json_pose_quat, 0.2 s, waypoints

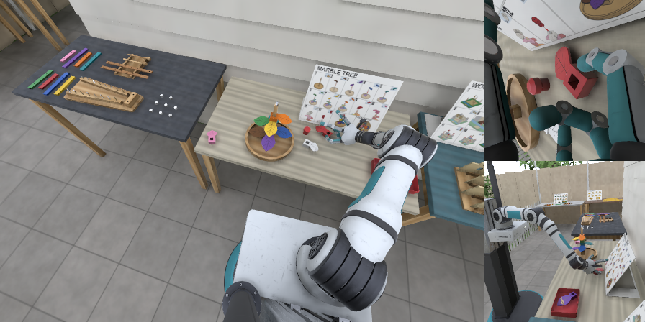R 767 -123 768, 51 64 -57, -75 0 -66, 93, tips 0 -107 139, 35 -11 147, -12 -17 93, -21 30 146, -97 -32 140. Camera 7 200 1649, 47 11 -88, 23 -97 0
{"arm": {"position": [0.767, -0.123, 0.768], "rotation": [0.461, -0.707, 0.536, -0.008], "gripper": 0.093, "thumb": [0.000, -0.107, 0.139], "index": [0.035, -0.011, 0.147], "middle": [-0.012, -0.017, 0.093], "ring": [-0.021, 0.030, 0.146], "little": [-0.097, -0.032, 0.140]}}

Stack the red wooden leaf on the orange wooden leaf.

{"arm": {"position": [0.776, -0.113, 0.745], "rotation": [0.461, -0.705, 0.538, -0.011], "thumb": [0.000, -0.106, 0.139], "ring": [-0.021, 0.030, 0.147]}}
